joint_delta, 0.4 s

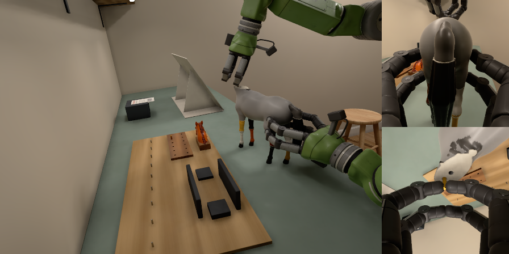R joints 22 -39 64 92 134 119 65, 418 -361 204, 28 -22 -93, 62 78 0, 0, tips 18 -8 130, 18 8 130, -18 6 129, -18 -6 129. L joints -29 8 -16 67 143 -74 -22, 374 -182 123, 19 -96 18, -98 -20 0, 58, tips 19 37 146, 18 -36 146, -18 -35 146, -18 36 146. Torso joints 837. Base. Camera 733 260 359, -24 -89 -38, -94 31 -12

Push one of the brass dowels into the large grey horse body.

R501503491499506491505500t500509495i500487491m500488492r500512492 L501498501505492505503485t500471492i501542486m500543483r501457483 B500500500
